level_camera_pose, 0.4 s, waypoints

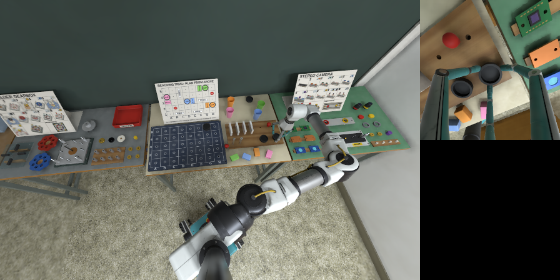R 466 996 546, 0 100 0, 59 0 -81, 52, tips 0 -32 199, 29 17 199, -28 15 199. Base. Head -36 62. Camera 1030, 0 89 46, 100 1 0
R616749387500600500559500419052t500500500i500500500m500500500 B500500500 E500500

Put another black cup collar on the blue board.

R614737387500600500558500419037t500515497i479487494m521490494 E501500
